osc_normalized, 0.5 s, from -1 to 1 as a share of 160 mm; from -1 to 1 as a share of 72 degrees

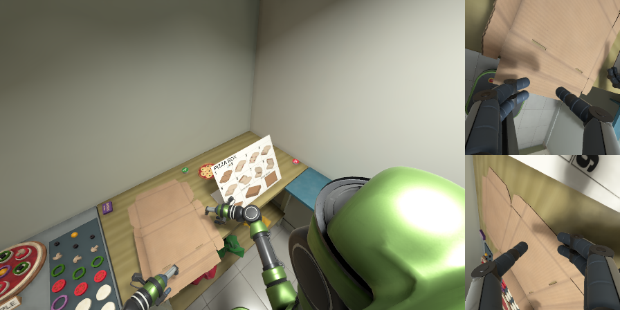R 516 -194 915, 52 35 -78, -56 -54 -63, 46, tips 0 -32 145, 12 31 146, -12 31 147. L 363 58 934, 28 -35 -89, 32 -84 43, 41, tips 0 30 145, 12 -28 146, -12 -29 146. Base. Head -33 41. Camera 102 -46 1699, 63 -41 -66, -54 -84 0

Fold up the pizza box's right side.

[-0.002, -0.001, 0.001, 0.000, 0.000, 0.000, 0.27, 0.000, 0.000, 0.000, 0.000, 0.000, 0.000, 0.000, 0.000, 0.000, -0.235, -0.095, -0.145, -0.120, -0.043, 0.065, 0.27, 0.000, 0.007, 0.006, 0.000, -0.011, 0.005, 0.000, -0.012, -0.001, 0.000, 0.000, 0.000, 0.000, 0.000]
